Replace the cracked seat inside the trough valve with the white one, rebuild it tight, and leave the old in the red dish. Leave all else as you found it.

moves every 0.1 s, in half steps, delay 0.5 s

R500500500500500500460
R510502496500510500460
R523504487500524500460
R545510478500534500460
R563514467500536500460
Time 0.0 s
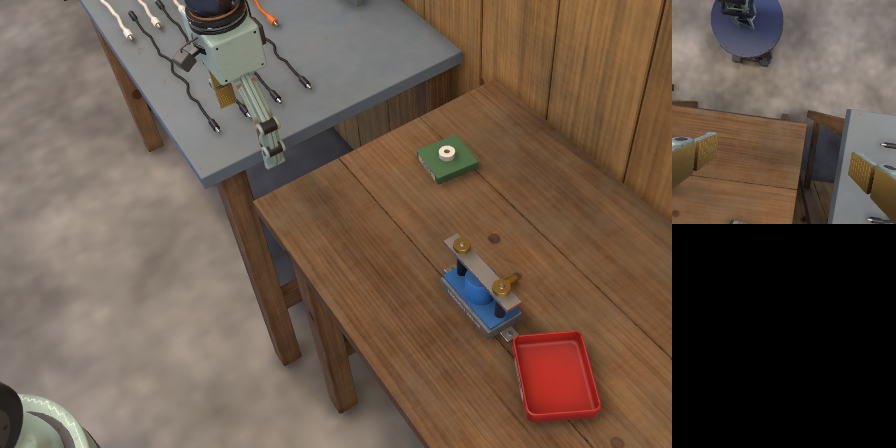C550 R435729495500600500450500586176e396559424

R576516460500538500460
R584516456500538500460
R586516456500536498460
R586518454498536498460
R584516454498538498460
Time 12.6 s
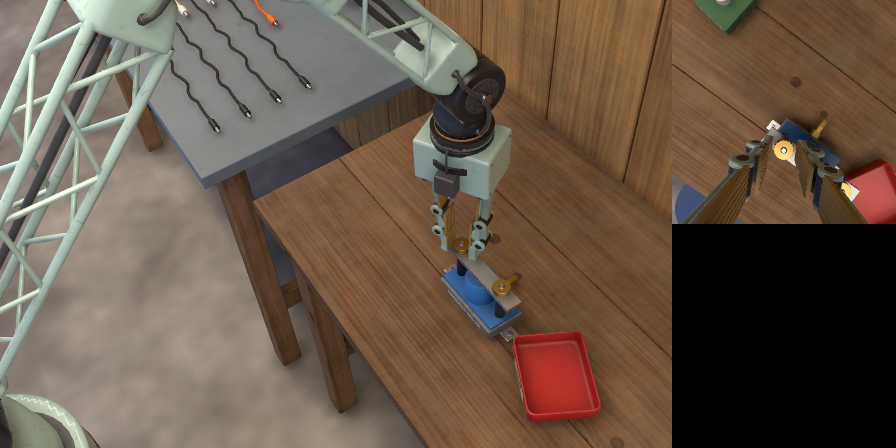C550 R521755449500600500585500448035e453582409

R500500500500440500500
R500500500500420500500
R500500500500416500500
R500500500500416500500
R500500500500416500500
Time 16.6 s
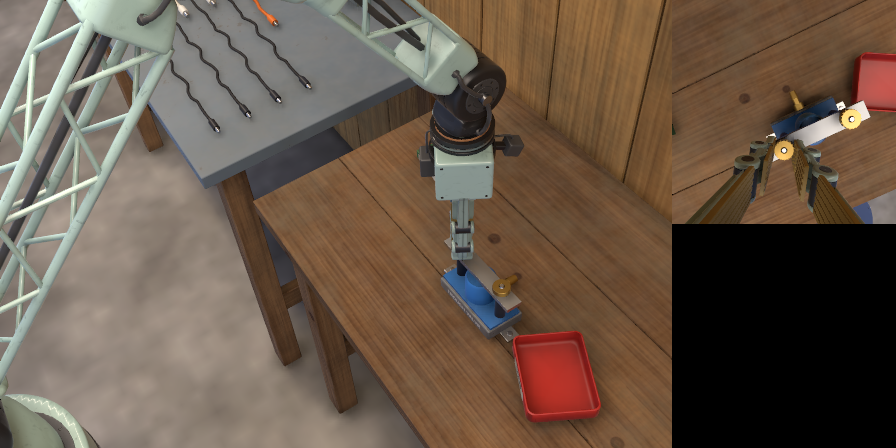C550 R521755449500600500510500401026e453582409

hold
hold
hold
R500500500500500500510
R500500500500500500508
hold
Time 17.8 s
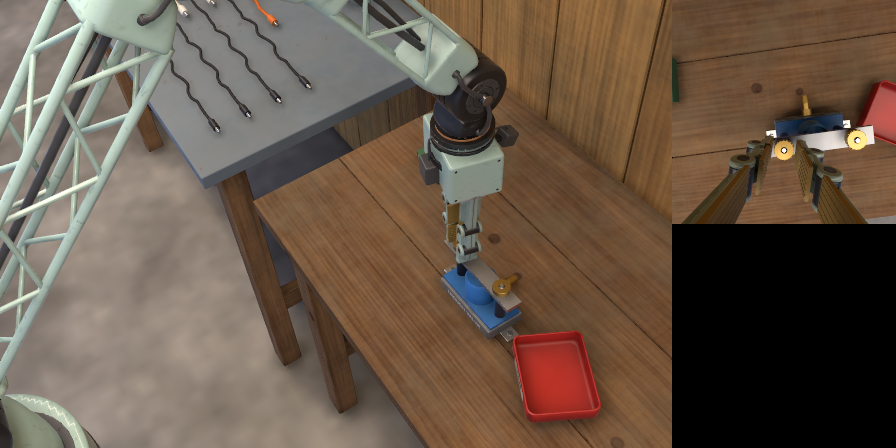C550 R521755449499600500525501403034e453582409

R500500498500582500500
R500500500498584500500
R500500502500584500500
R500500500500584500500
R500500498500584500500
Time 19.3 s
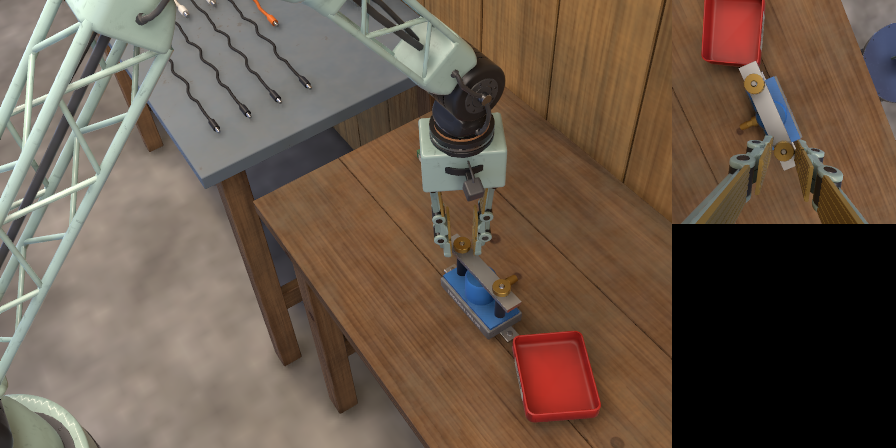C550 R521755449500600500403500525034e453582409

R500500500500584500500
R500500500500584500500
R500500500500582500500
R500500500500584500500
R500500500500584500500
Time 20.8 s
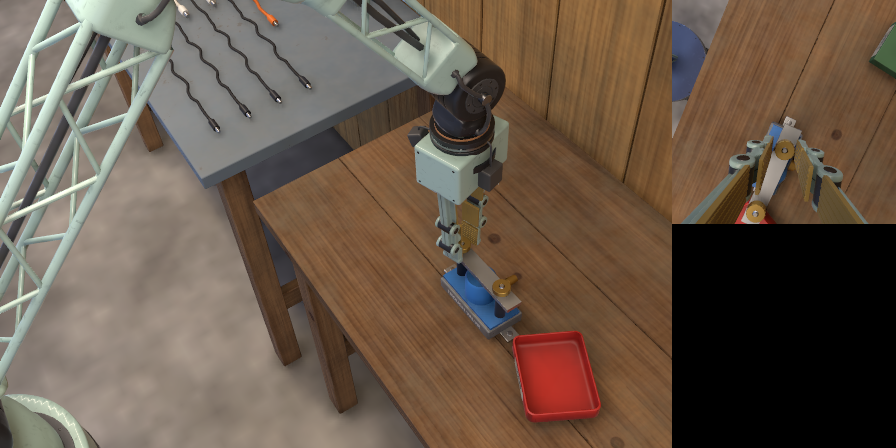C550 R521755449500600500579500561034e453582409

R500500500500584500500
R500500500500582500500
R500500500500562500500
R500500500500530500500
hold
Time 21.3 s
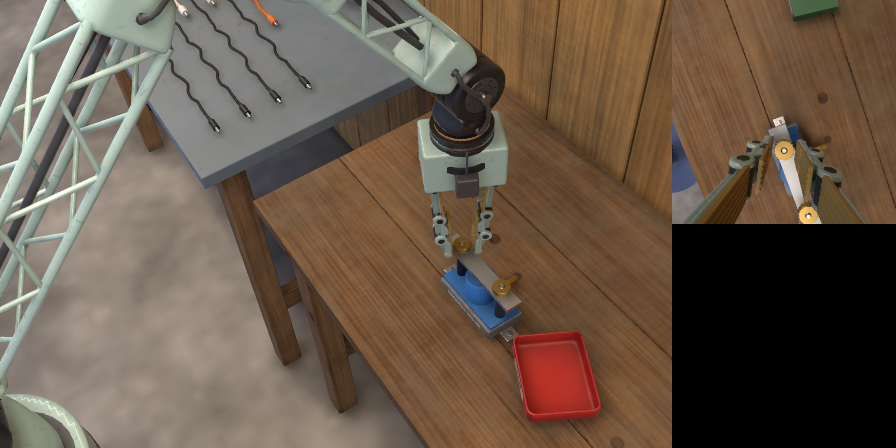C550 R521755449500600500599500489034e453582409

hold
R500500500500498500483
hold
hold
hold
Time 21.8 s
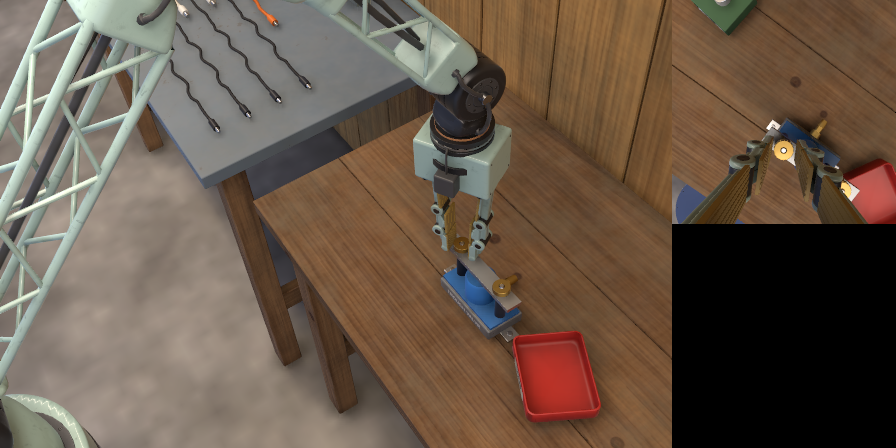C550 R521755449500600500585500447034e453582409

hold
hold
hold
R500500500500480500500
R500500500500446500500
R500500500500422500500
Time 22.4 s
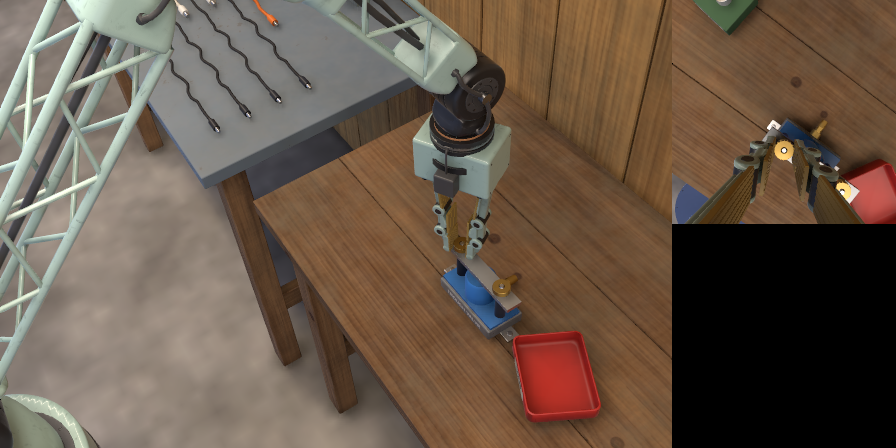C550 R521755449500600500585500448026e453582409

R500500500500416500500
R500500500500416500500
R500500500500416500500
R500500500500416500500
R498500500500416500500
R498500500500416500500
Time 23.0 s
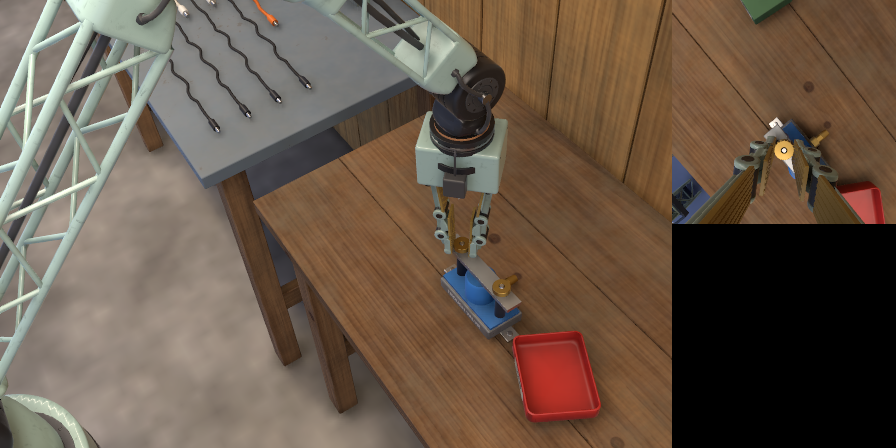C550 R521755449500600500600500494026e453582409

R498500500500416500500
R498500500500416500500
R498500500500416500500
R498500500500416500500
R498500500500416500500
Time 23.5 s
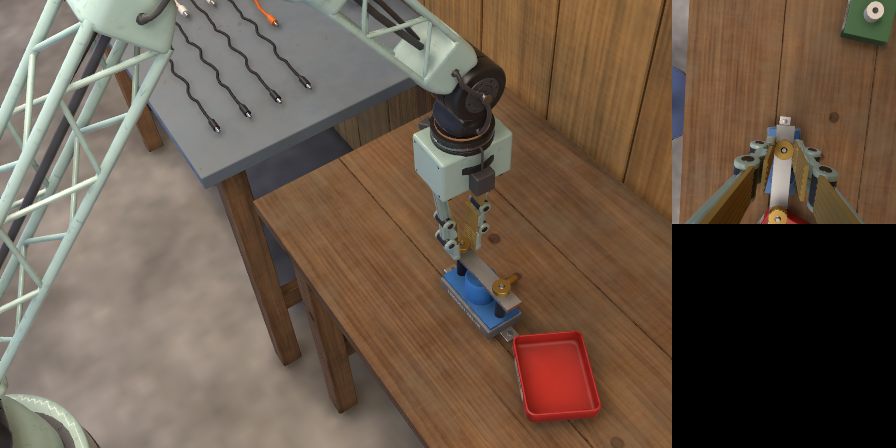C550 R521755449500600500576500565026e453582409

R498500498500416500500
R498500498500416500500
R498500498498416500500
R498500498498416500500
R498500498500416500500
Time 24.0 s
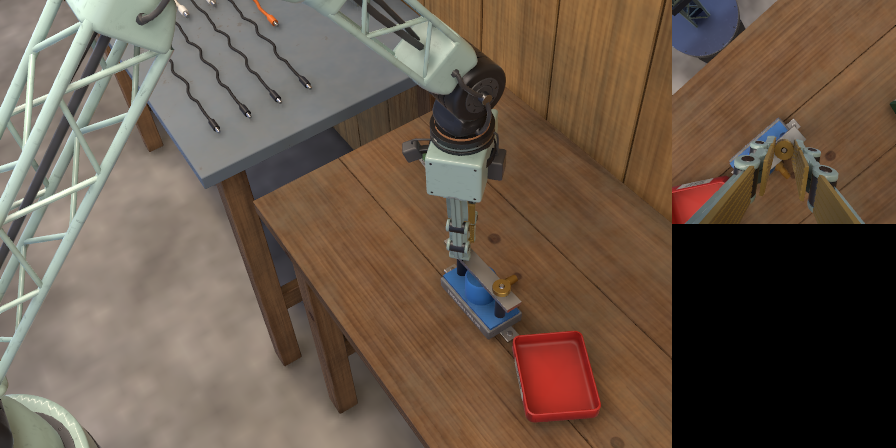C550 R521755449500600500517500599026e453582409

R498500498500416500500
R498500498498416500500
R498500498498416500500
R498500498498416500500
R498500496498416500500
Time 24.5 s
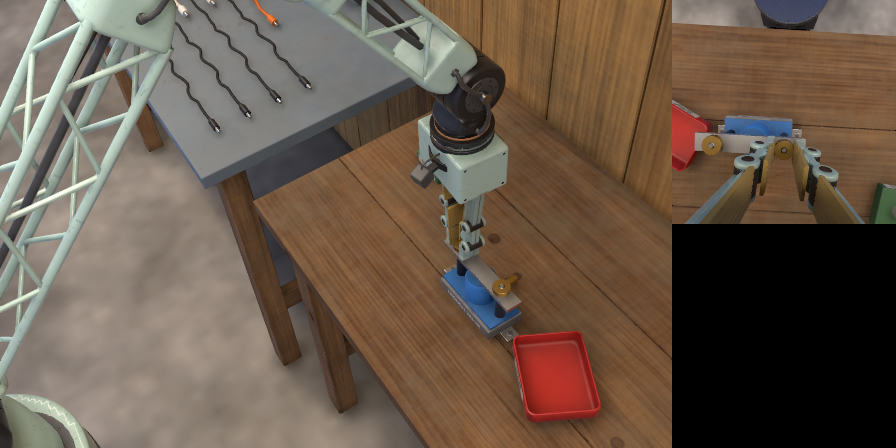C550 R521755449500600501438500578026e453582409

R498500496498416500500
R500500496500416500500
R500500496500416500500
R500500496498416500500
R500500498498416500500
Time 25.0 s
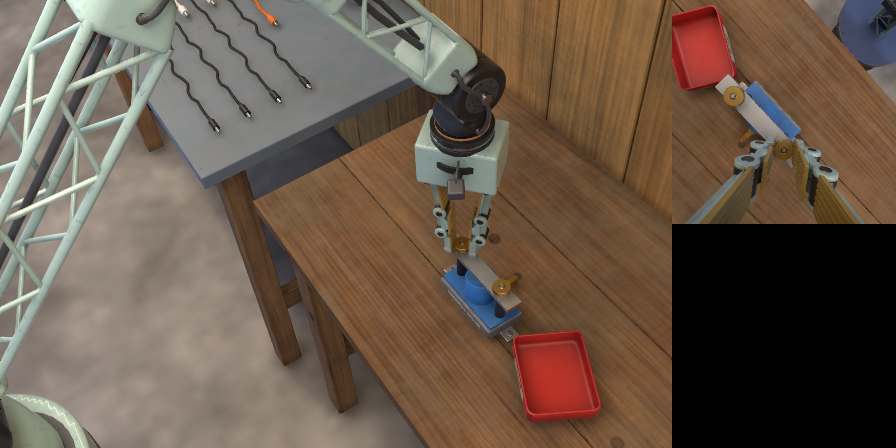C550 R521755449500600500402500520026e453582409

R500500498498414500500
R500500498500416500500
R500500498500416500500
R500500498500416500500
R500500498500416498500
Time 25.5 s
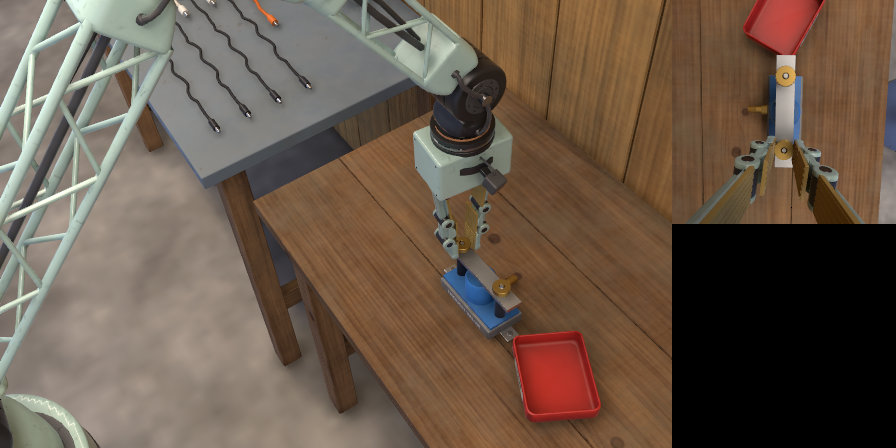C550 R521755449500600500420500440026e453582409

R500500498500416498500
R502500498500418500500
R502500498500446500500
R500500498500480500500
hold
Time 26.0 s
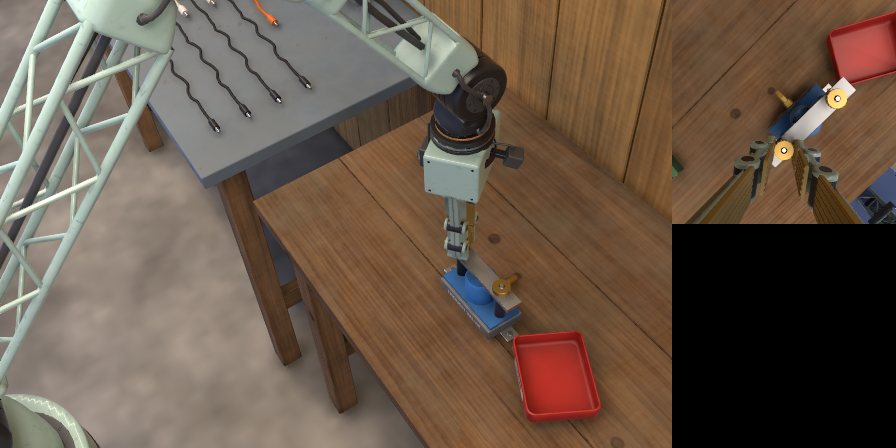C550 R521755449500600500484500401026e453582409

hold
R500500500498500500510
R500500500498500500508
hold
hold
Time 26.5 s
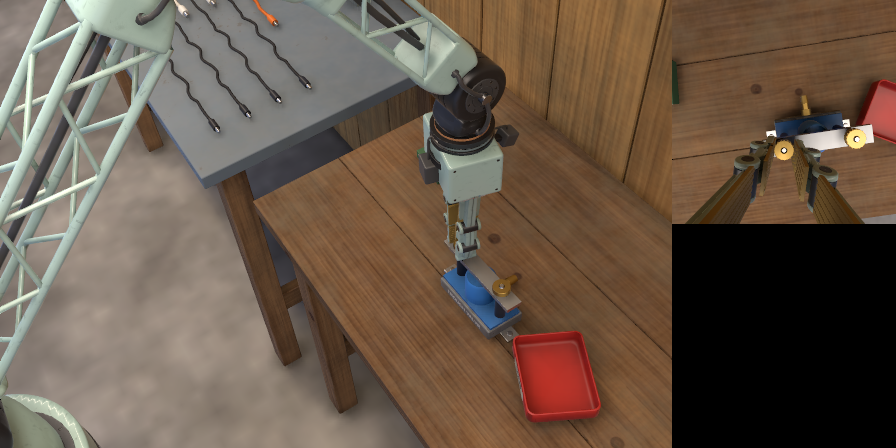C550 R521755449500600501524501403026e453582409

R502500500500516500500
R502500500500548500500
R500500500500574500500
R500500500500584500500
R500500500500584500500
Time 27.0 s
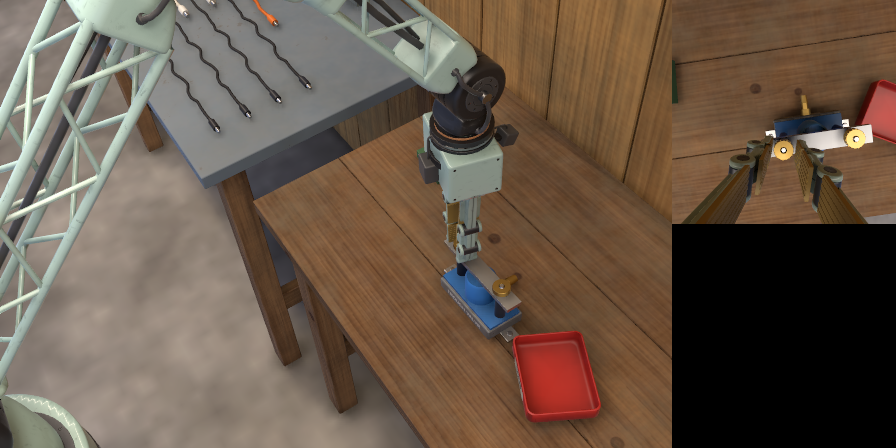C550 R521755449500600500524500403034e453582409

R500500500500584500500
R500500500500584500500
R500500500500584498500
R500500500500584500500
R498498500500584500500
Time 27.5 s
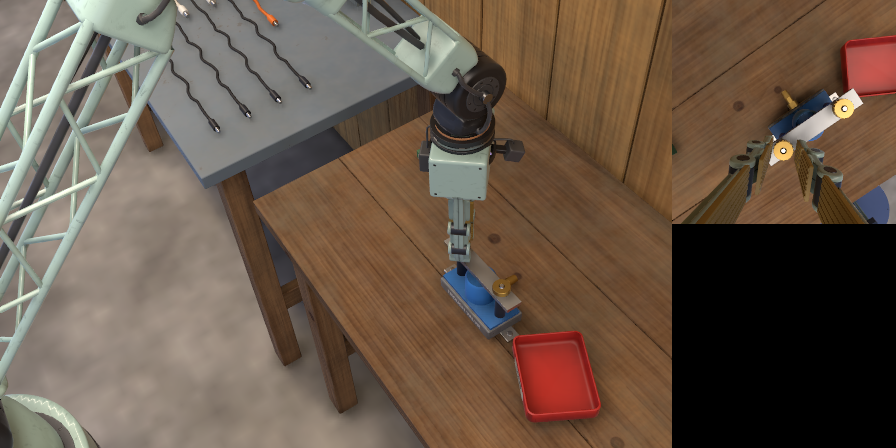C550 R521755449500600500464500407034e453582409

R500500500500584500500
R500500500500584500500
R500500500500584500500
R500500500500584500500
R500500500500584500500
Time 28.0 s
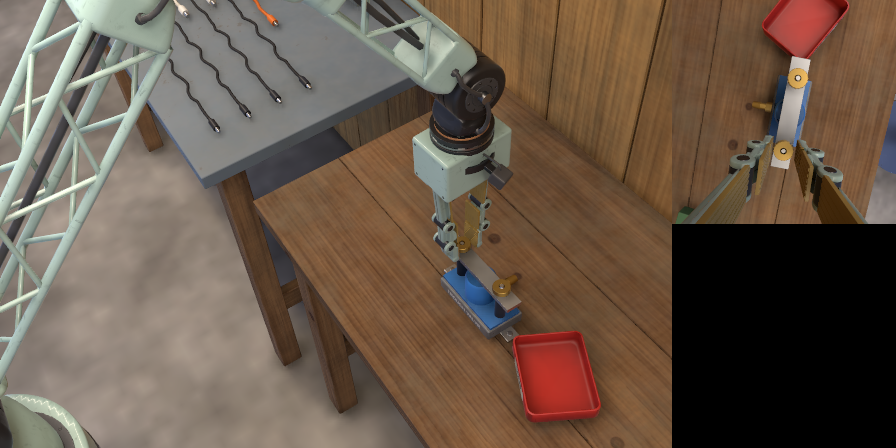C550 R521755449500600500409500459034e453582409

R500500500500584500500
R500500500500584500500
R500500500500584500500
R500500500500582500500
R500500500500584500500
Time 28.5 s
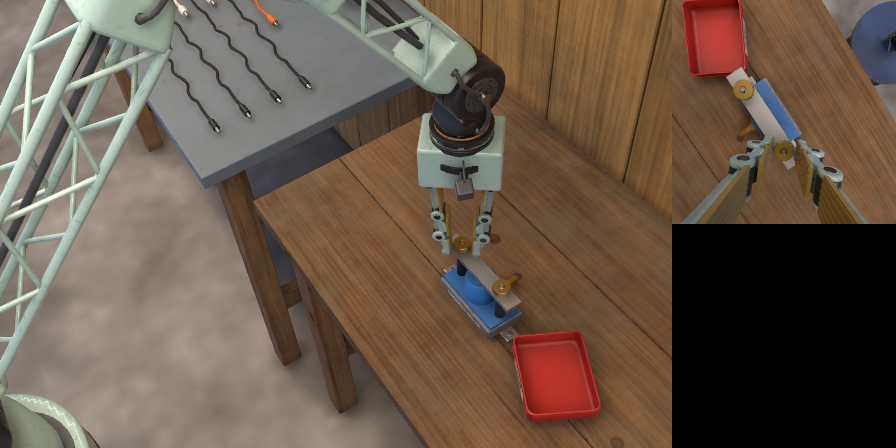C550 R521755449500600500406500534034e453582409

R500500500500584500500
R500500500500584500500
R500500500500584500500
R500500500500584500500
R500500500500584500500
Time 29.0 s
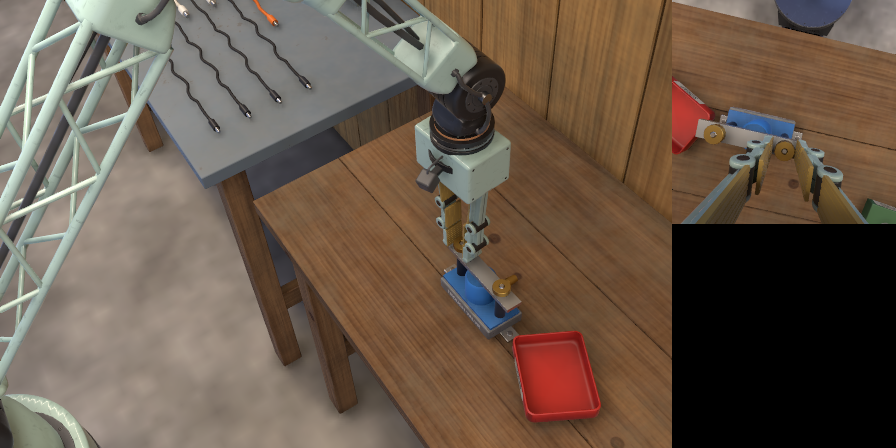C550 R521755449500600500456500590034e453582409

R500500500500584500500
R500500500500584500500
R500500500500584500500
R500500500500584500500
R500500500500584500500
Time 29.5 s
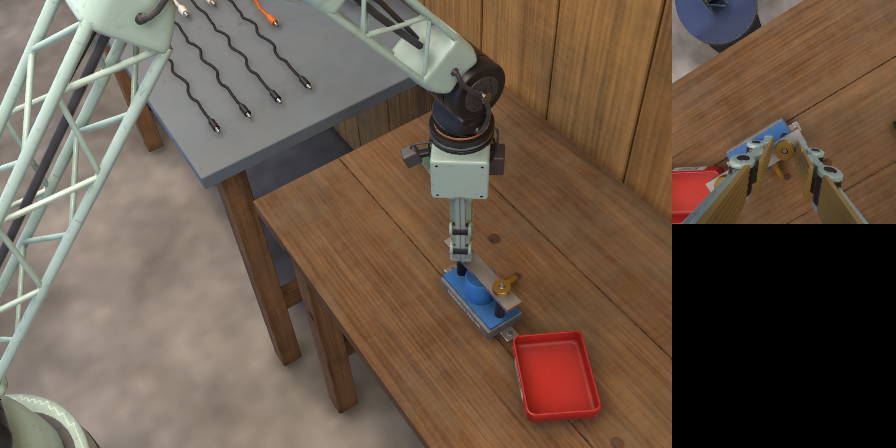C550 R521755449500600500538500593034e453582409

R500500500500584500500
R500500500500584500500
R500500500500582500500
R500500500500582500500
R500500500500584498500
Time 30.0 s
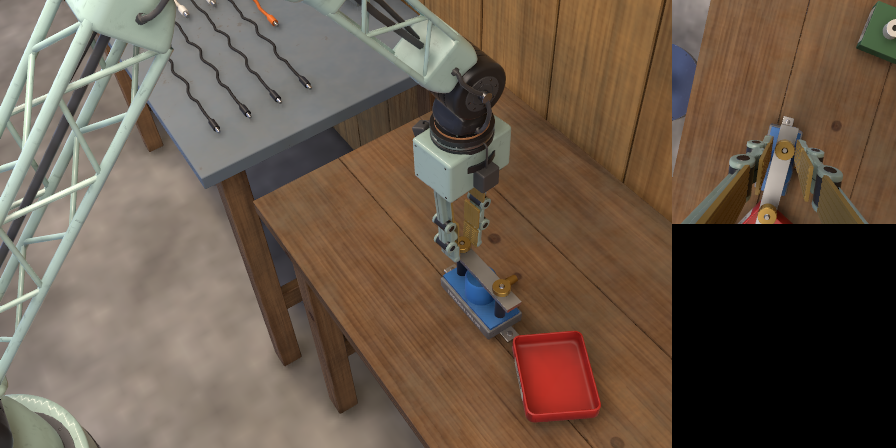C550 R521755449500600500592500540034e453582409

R500500500500584498500
R500500500500560500500
R500500500500526500500
hold
hold
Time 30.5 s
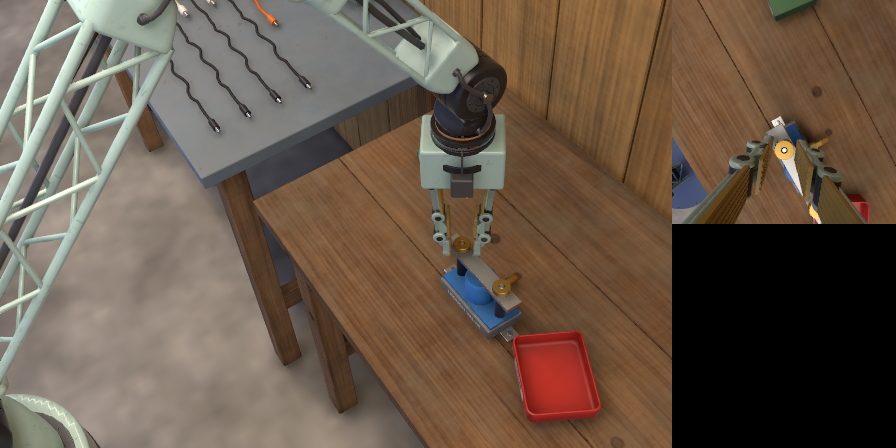C550 R521755449500600500596500473034e453582409

R500500500500500500483
hold
hold
hold
R500500500500498500500
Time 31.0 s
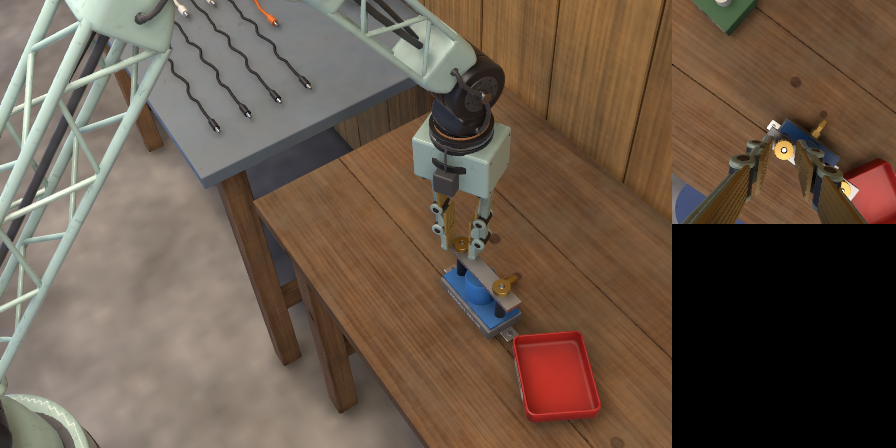C550 R521755449500600500585500448034e453582409

R500500500500474500500
R500500500500442500500
R500500500500422500500
R500500500500416500500
R500500500500416500500
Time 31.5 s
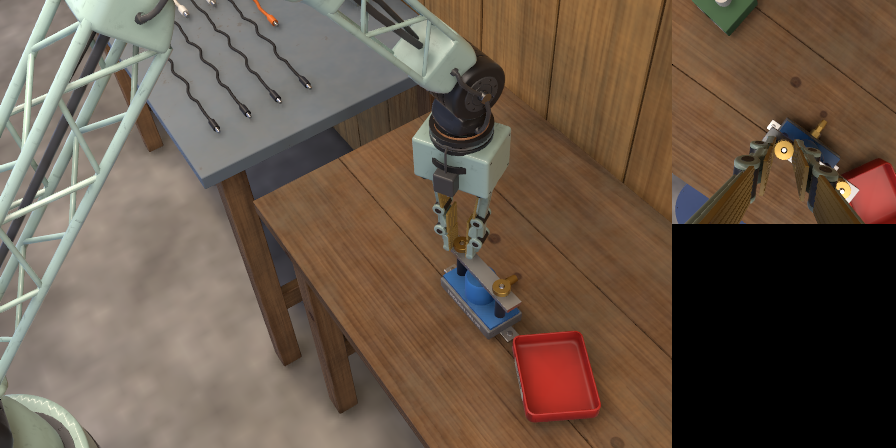C550 R521755449500600500586500449026e453582409

R500500500500416500500
R500500500500416500500
R498500500500416500500
R498500500500416500500
R498500500500416500500
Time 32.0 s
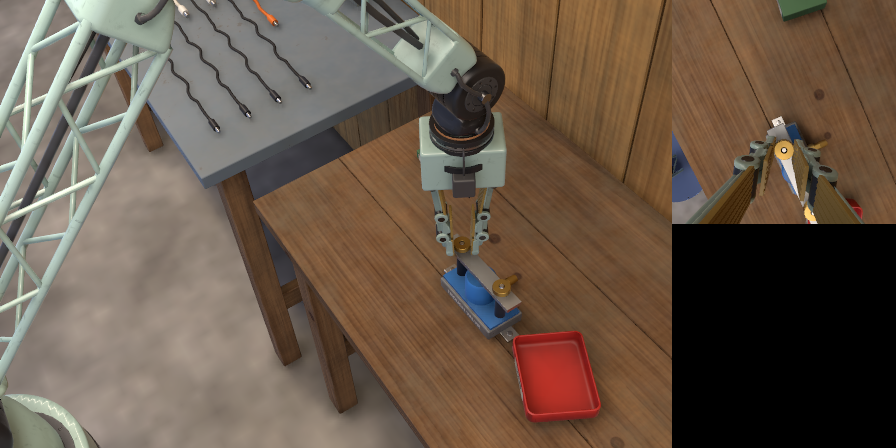C550 R521755449500600500599500511026e453582409

R498500500500416500500
R498500500500416500500
R498500500500416500500
R498500500500416500500
R498500498498416500500
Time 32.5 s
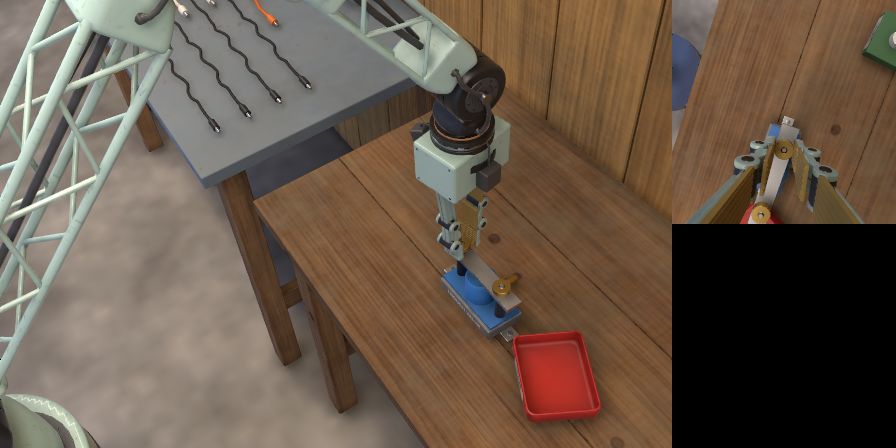C550 R521754449500600500558500582026e453582409

R498500498498416500500
R498500498500416500500
R498500498500416500500
R498500498498416500500
R498500498498414500500
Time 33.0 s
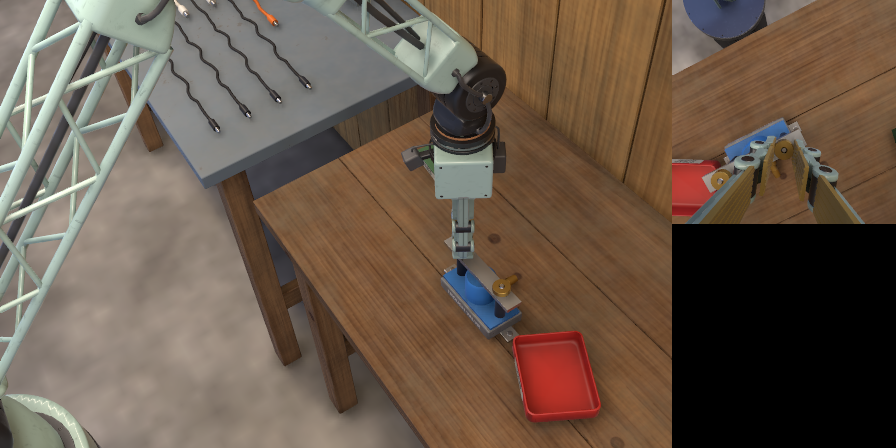C550 R521754449500600500485500599026e453582409

R498500498500416500500
R498500498500416500500
R498500498498416500500
R498500498498416500500
R498500496498416500500
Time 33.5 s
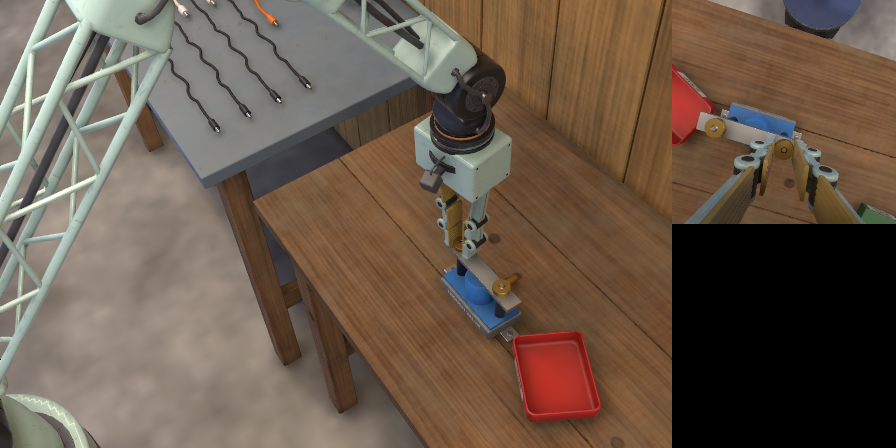C550 R521754449500600500425500566026e453582409

R500500496500416500500
R500500496500416500500
R500500498498416500500
R500500498498416498500
R500500498498416498500
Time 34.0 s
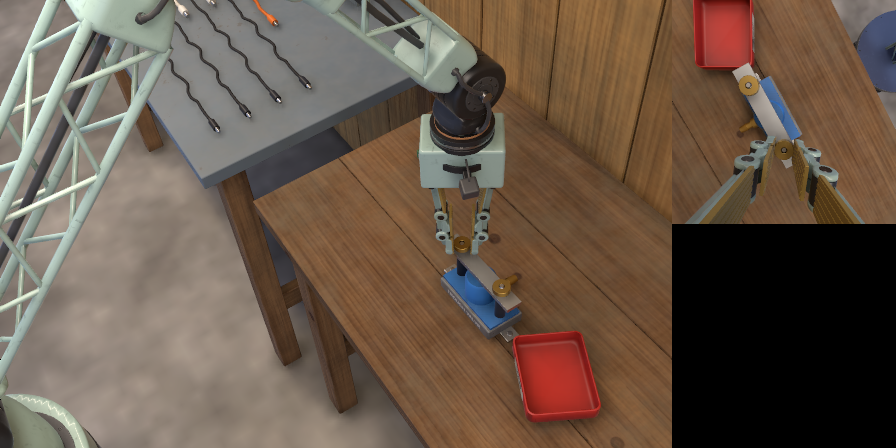C550 R521754449500600500400500496026e453582409

R500500498500416500500
R500500498500416500500
R500500498500416500500
R500500498500416500500
R500500498500416500500
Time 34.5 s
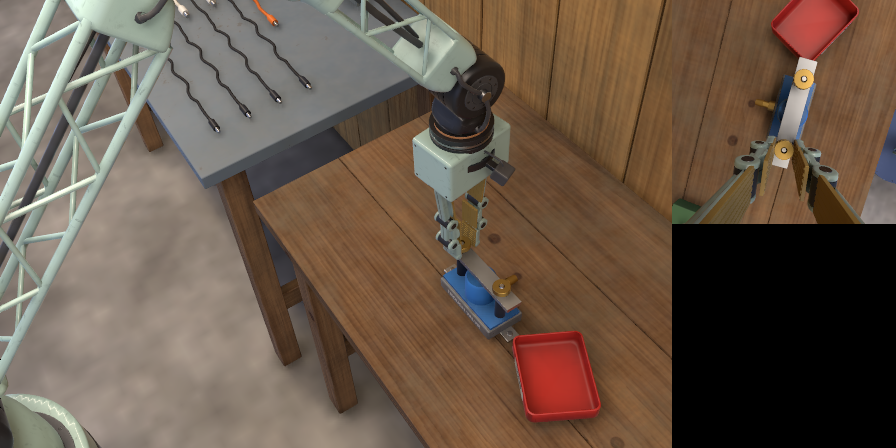C550 R521754449500600500431500427026e453582409

R500500498500420500500
R502500498498450500500
R500500498498482500500
hold
R500500500500500500500
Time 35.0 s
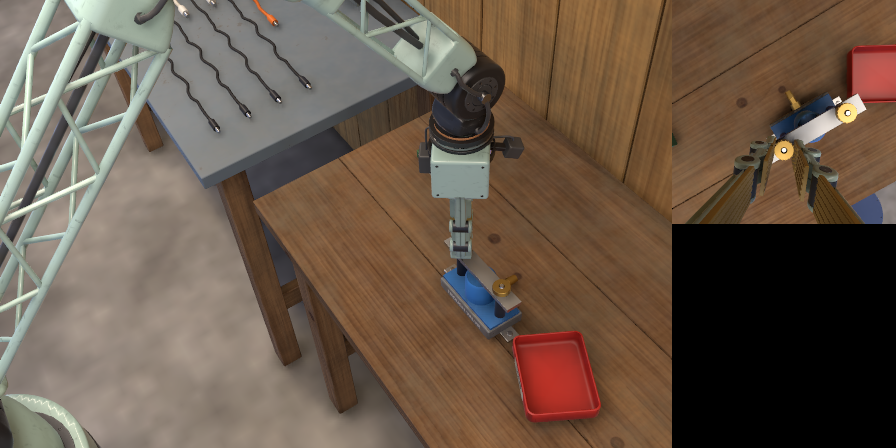C550 R521754449500600501501501400026e453582409

hold
hold
R500500498500500500510
R500500498500500500508
hold
hold
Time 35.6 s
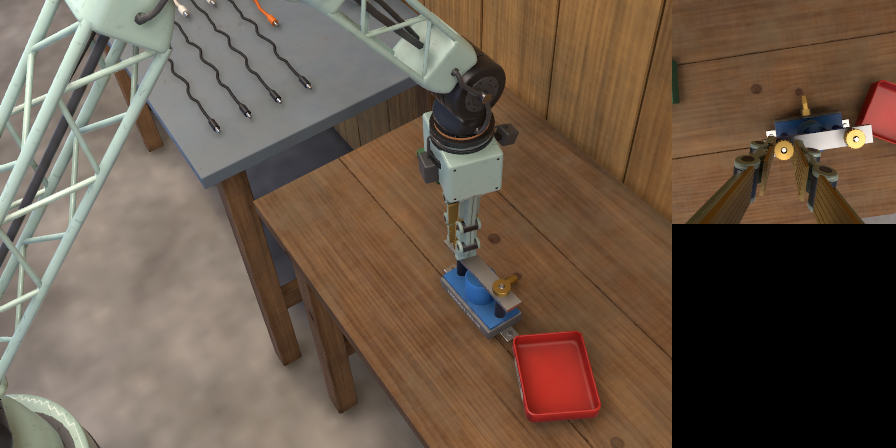C550 R521754449500600500524500403026e453582409

R500500502500506500500
R500500502500534500500
R500500500500566500500
R500500500500582500500
R500500500500584500500
R500500500500584500500
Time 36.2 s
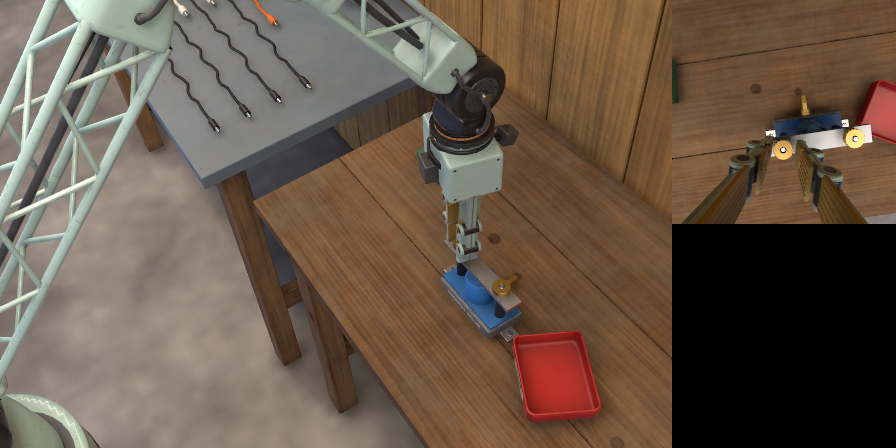C550 R521754449500600500520500402034e453582409

R500500500500584500500
R500500500500584500500
R500500500500584500500
R500500500500584500500
R500500500500584500500
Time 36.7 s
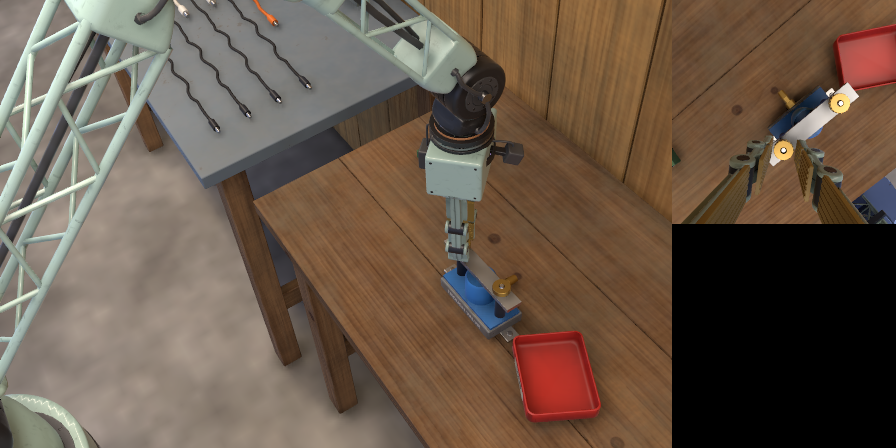C550 R521754449500600500449500414034e453582409

R500500500500584500500
R500500500500584500500
R500500500500584500500
R500500500500584500500
R500500500500584500500
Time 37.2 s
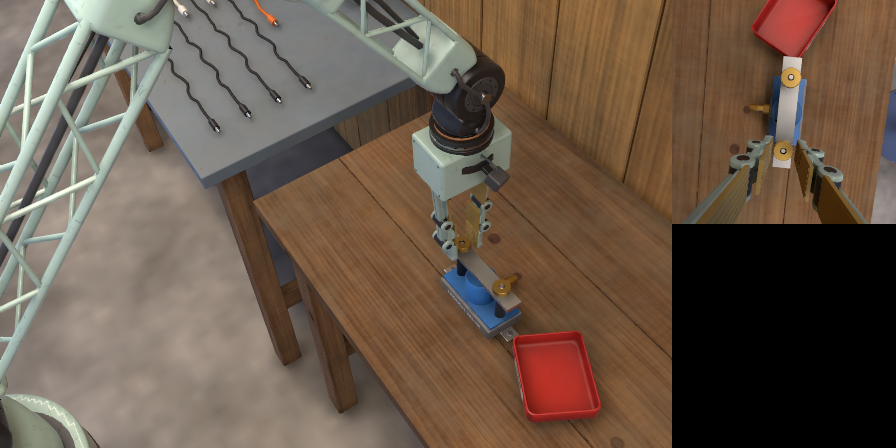C550 R521754449500600500406500467034e453582409

R500500500500584500500
R500500500500584500500
R500500500500584500500
R500500500500584500500
R500500500500584500500
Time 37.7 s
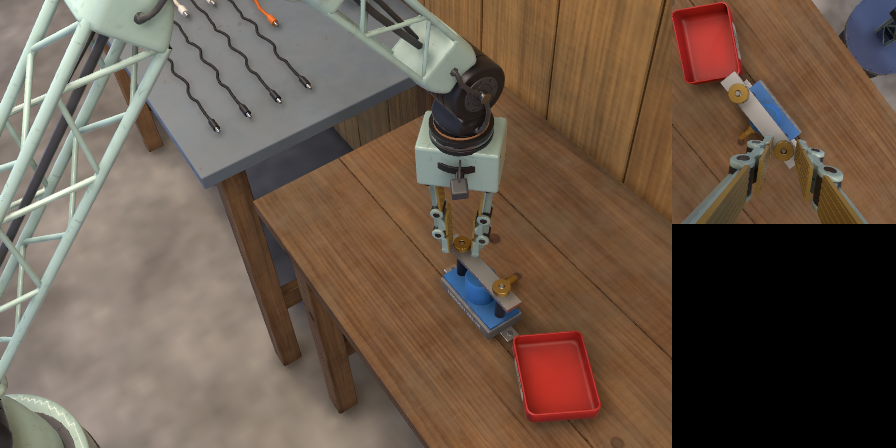C550 R521754449500600500409500542034e453582409

R500500500500584500500
R500500500500584500500
R500500500502584500500
R500500500502584500500
R500500500500584500500
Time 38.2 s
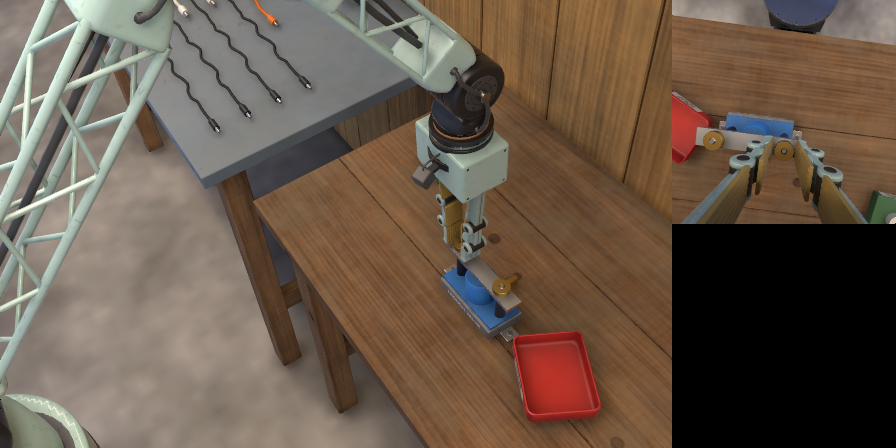C550 R521754449500600500464500593034e453582409

R500500500500584500500
R500500500500584500500
R500500498500584500500
R500500500500584500500
R500500500500584500500
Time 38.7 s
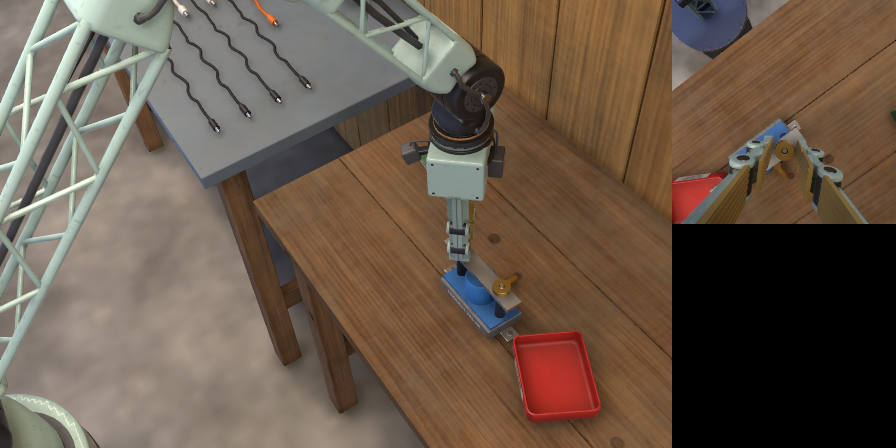C550 R521754449500600500539500592034e453582409

R500500500500584500500
R500500500500584500500
R500500500500582500500
R500500500500584500500
R500500500500584500500
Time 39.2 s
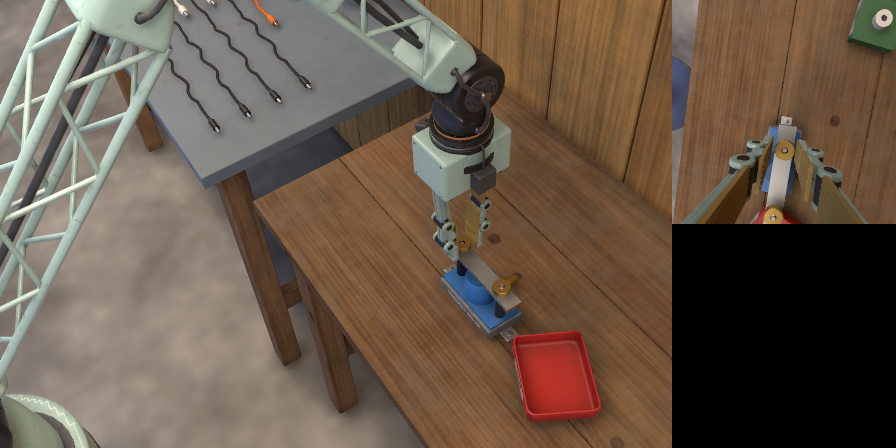C550 R521754449500600500592500538034e453582409

R500500500500572500500
R500500500500540500500
hold
hold
hold
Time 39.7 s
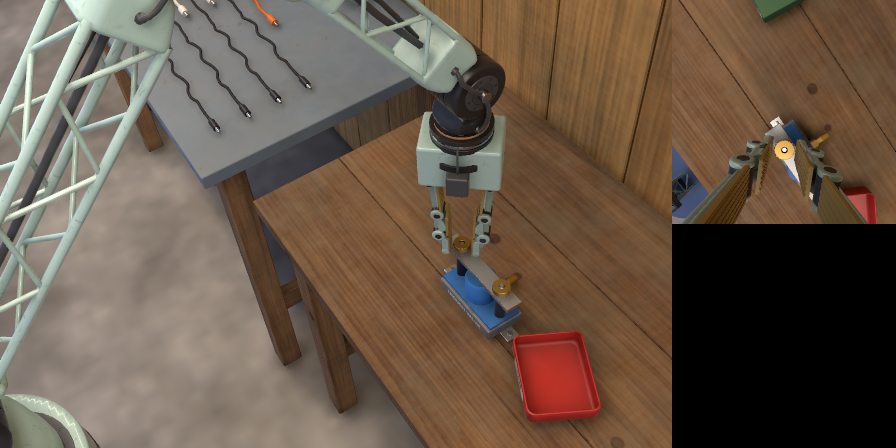C550 R521754449500600500590500457034e453582409

R500500502500498500483
hold
R500500500
hold
hold
hold
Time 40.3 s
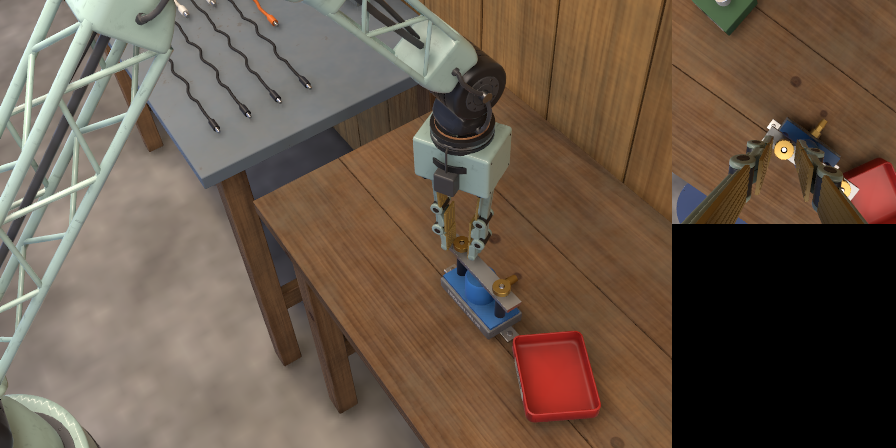C550 R521754449500600500585500448034e453582409

R500498500500488500500
R500498500500456500500
R500498500500426500500
R500498500500414500500
R500498500500414500500
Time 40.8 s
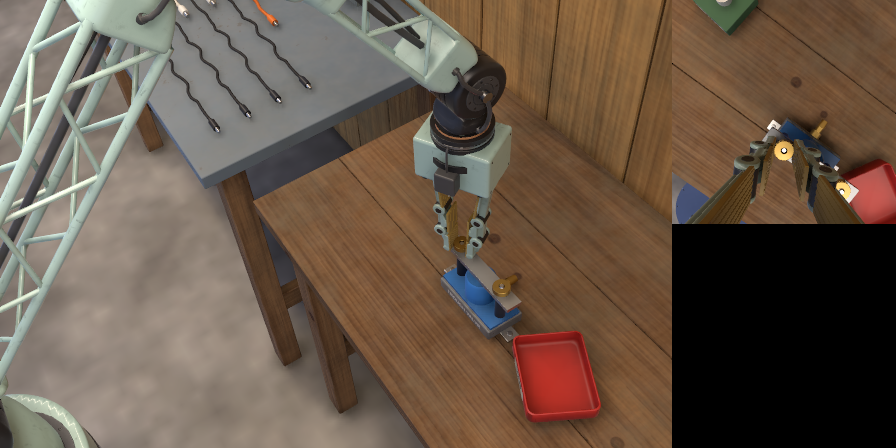C550 R521755449500600500585500448026e453582409

R500498500502414500500
R500498500500414500500
R500498500500416500500
R498498500500416500500
R498496500500414500500
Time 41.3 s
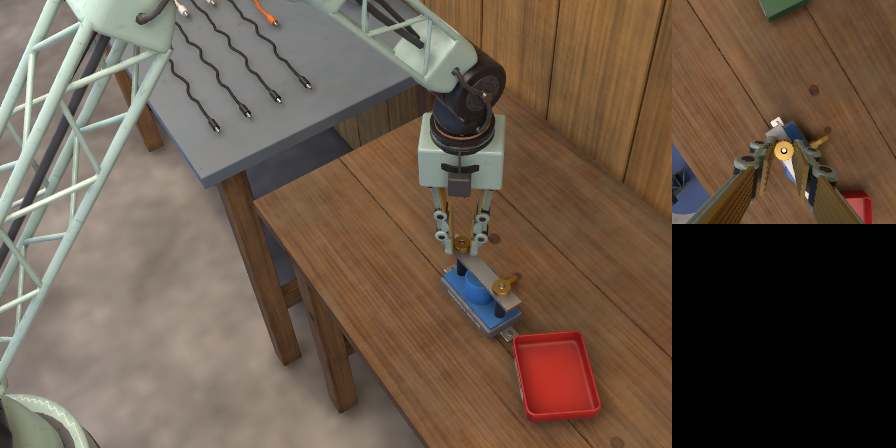C550 R521754449500600500600500506026e453582409

R498496500500414500500
R498496500500414500500
R498496498500414500500
R498496498500414500500
R498496498500414500500
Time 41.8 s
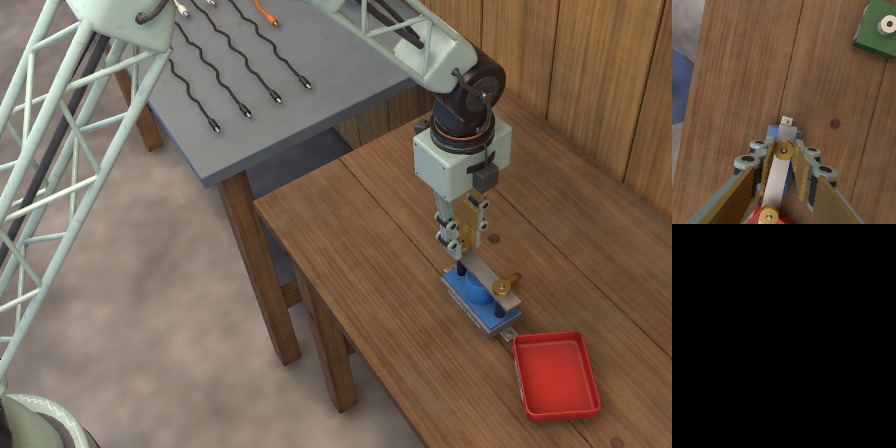C550 R521754449500600500567500575026e453582409

R498496498500414500500
R498496498500414500500
R498496498500414500500
R498494498498414500500
R498494498498414500500
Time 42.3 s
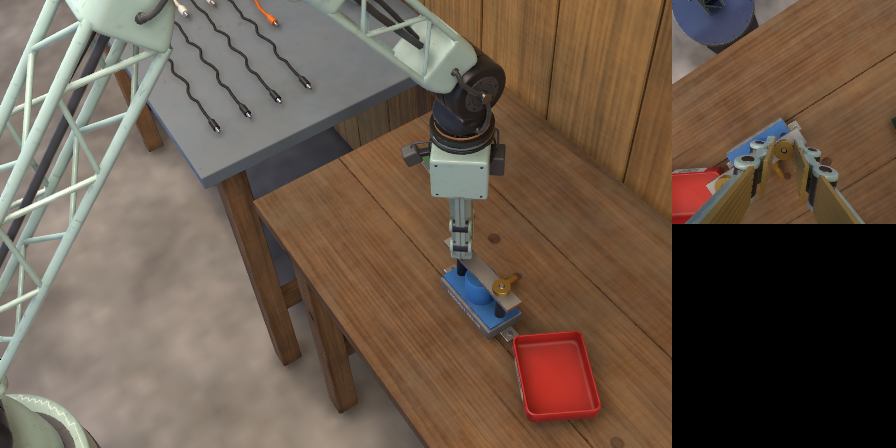C550 R521754449500600500502500600026e453582409

R498494498500414500500
R498494498500414500500
R498494498498414500500
R498494498498414500500
R498494498498414500500
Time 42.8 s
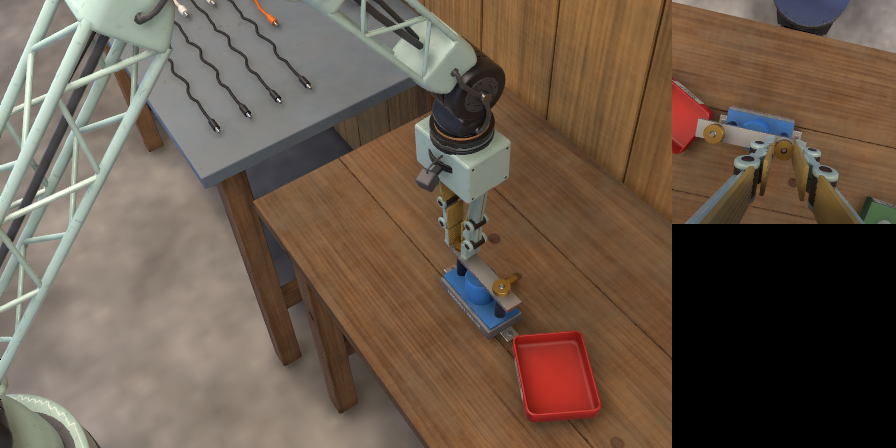C550 R521754449500600500431500572026e453582409

R500494498500414500500
R500494498500414500500
R500494498500414500500
R500492498498416498500
R500492498498414498500
